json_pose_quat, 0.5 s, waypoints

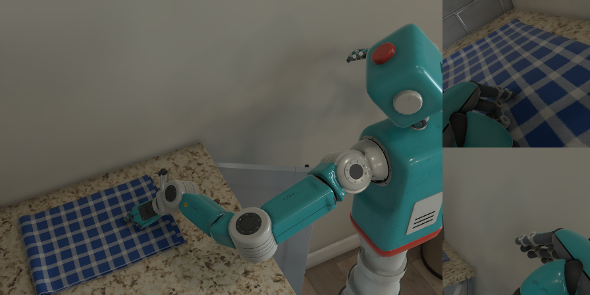R 326 -100 1107, -20 89 -40, 83 37 41, 63, tips 10 -8 81, 14 69 82, 3 70 83, -8 70 80, -19 69 68. L 274 519 923, 47 0 -88, -2 -100 -1, 48, tips 13 9 81, 11 -70 82, 4 -29 49, -7 -26 44, -15 -26 40. Camera -505 653 1920, 64 -28 -71, -42 -91 -2
{"right": {"position": [0.326, -0.100, 1.107], "rotation": [0.335, -0.359, -0.757, -0.431], "gripper": 0.063, "thumb": [0.010, -0.008, 0.081], "index": [0.014, 0.069, 0.082], "middle": [0.003, 0.070, 0.083], "ring": [-0.008, 0.070, 0.080], "little": [-0.019, 0.069, 0.068]}, "left": {"position": [0.274, 0.519, 0.923], "rotation": [0.003, -0.970, 0.010, -0.243], "gripper": 0.048, "thumb": [0.013, 0.009, 0.081], "index": [0.011, -0.070, 0.082], "middle": [0.004, -0.029, 0.049], "ring": [-0.007, -0.026, 0.044], "little": [-0.015, -0.026, 0.040]}}

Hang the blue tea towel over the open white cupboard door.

{"right": {"position": [0.327, -0.099, 1.106], "rotation": [0.335, -0.359, -0.757, -0.432]}, "left": {"position": [0.275, 0.521, 0.922], "rotation": [0.004, -0.971, 0.009, -0.240], "gripper": 0.032, "thumb": [0.010, -0.003, 0.082], "index": [0.010, -0.061, 0.083], "little": [-0.014, -0.026, 0.040]}}
